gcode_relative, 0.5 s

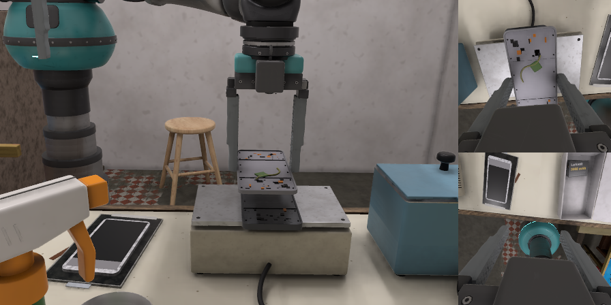R 393 77 269, 0 0 -100, 0 -100 0, 80. L 464 422 134, 1 0 -100, -2 -100 0, 69. Camera 989 369 323, -95 1 -32, 1 100 1

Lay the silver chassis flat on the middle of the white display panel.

T2 G91 G1 X-0.5 Y-21.4 Z-2.8 A0.0 B0.0 C-0.5 S62.8
